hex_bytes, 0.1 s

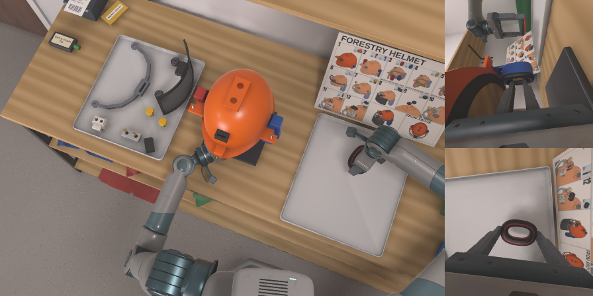R 360 1576 481, -1 99 11, 63 -8 77, 96. L 20 1554 577, 91 -9 41, 9 100 2, 22. Base. Camera 1657, -5 95 32, 100 6 0

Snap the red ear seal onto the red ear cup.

8DE7507C37BA89297C47D8AD81E7C47E5828813C157FE805801
